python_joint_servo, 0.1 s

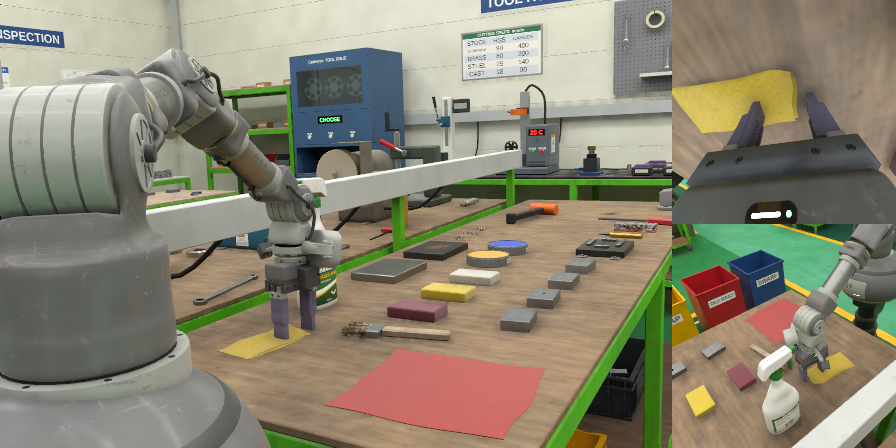R joints -36 74 -30 63 38 54 98, 609 221 863, -3 0 -100, 99 -12 -3, 60. Torso joints 216. Camera -303 -473 1213, 83 54 -14, 54 -84 -5
arm.servo_j([-0.623, 1.293, -0.531, 1.100, 0.668, 0.940, 1.704])
arm.gripper.move(0.060)
torso.move(0.216)

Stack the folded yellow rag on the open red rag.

arm.servo_j([-0.620, 1.304, -0.528, 1.090, 0.668, 0.938, 1.706])
